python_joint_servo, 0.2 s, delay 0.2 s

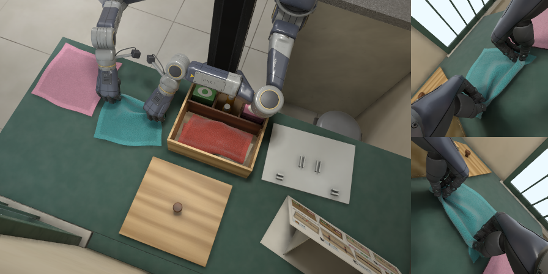R joints 83 51 -79 113 55 -79 4, 435 -287 29, -7 1 -100, 96 28 -6, 1, tips 14 35 126, 20 51 126, 4 50 127, -13 47 122, -27 49 109. L joints -1 74 -87 88 44 -77 68, 445 -133 32, -7 0 -100, -92 40 6, 0, tips 14 -37 126, 20 -52 126, 4 -52 126, -13 -47 122, -27 -49 110. Torso joints 501. Base. Camera 896 139 1130, -36 -6 -93, -32 94 7
right.servo_j([1.440, 0.889, -1.382, 1.971, 0.958, -1.376, 0.068])
right.gripper.move(0.001)
right.move_thumb(0.014, 0.035, 0.126)
right.move_index(0.020, 0.051, 0.126)
right.move_middle(0.004, 0.050, 0.127)
right.move_ring(-0.013, 0.047, 0.122)
right.move_little(-0.027, 0.049, 0.109)
left.servo_j([-0.010, 1.290, -1.514, 1.543, 0.763, -1.351, 1.184])
left.gripper.move(0.000)
left.move_thumb(0.014, -0.037, 0.126)
left.move_index(0.020, -0.052, 0.126)
left.move_middle(0.004, -0.052, 0.126)
left.move_ring(-0.013, -0.047, 0.122)
left.move_little(-0.027, -0.049, 0.110)
torso.move(0.501)
base.move(0.000, 0.000, 0.000)

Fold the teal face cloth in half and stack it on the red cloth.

right.servo_j([1.509, 0.872, -1.426, 2.027, 0.945, -1.371, 0.065])
right.gripper.move(0.000)
right.move_thumb(0.017, 0.058, 0.117)
right.move_index(0.020, 0.041, 0.121)
right.move_middle(0.005, 0.042, 0.123)
left.servo_j([-0.012, 1.284, -1.533, 1.595, 0.737, -1.383, 1.234])
left.move_thumb(0.017, -0.061, 0.117)
left.move_index(0.019, -0.038, 0.121)
left.move_middle(0.005, -0.046, 0.123)
